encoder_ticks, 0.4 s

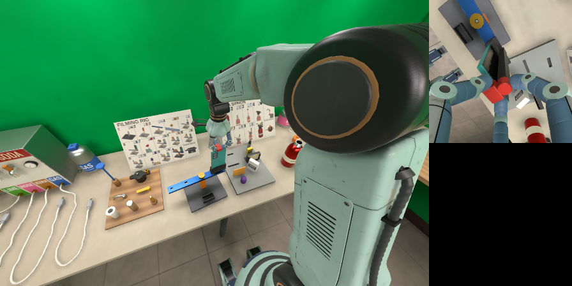R joints -5 11 101 -1 61 60, 446 33 1066, -1 -1 -100, 57 -82 0, 25, tips 0 -20 147, 18 11 146, -17 11 146. Torso joints 269. Base. Head -19 46. Camera 50 184 1520, 66 -23 -72, -32 -95 0
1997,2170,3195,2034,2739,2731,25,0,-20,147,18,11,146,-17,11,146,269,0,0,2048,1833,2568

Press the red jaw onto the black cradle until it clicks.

1997,2170,3195,2034,2739,2731,37,0,-28,147,24,14,147,-24,14,147,269,0,0,2048,1834,2568
